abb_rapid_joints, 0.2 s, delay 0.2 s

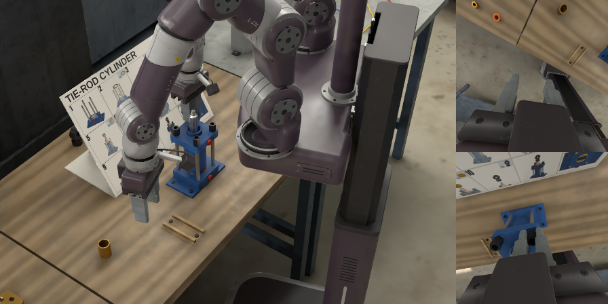R joints -27 46 1 133 36 0 12, 319 -57 176, 0 0 -100, -35 -94 0, 16. L joints 45 0 35 118 1 28 -46, 255 386 303, 1 0 -100, 0 -100 0, 46. Torso joints 875. Base. Camera -177 1251 1321, 21 -71 -67, -96 -29 0
T_ROB_R: MoveAbsJ [-26.9,46.3,0.9,132.7,36.0,0.1,11.6], vmax, fine, tool0;
T_ROB_R: g_MoveTo 16.0;
T_ROB_L: MoveAbsJ [45.5,-0.5,34.7,117.5,0.5,28.1,-46.1], vmax, fine, tool0;
T_ROB_L: g_MoveTo 46.0;
Set_torso [874.5];
Set_base [0.0,0.0,0.0];

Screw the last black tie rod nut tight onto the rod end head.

T_ROB_R: MoveAbsJ [-26.9,46.3,1.3,132.4,48.9,0.2,52.8], vmax, fine, tool0;
T_ROB_R: g_MoveTo 0.0;
T_ROB_L: MoveAbsJ [45.5,-0.4,34.7,117.5,0.6,28.0,-46.1], vmax, fine, tool0;
Set_base [0.1,0.0,0.0];
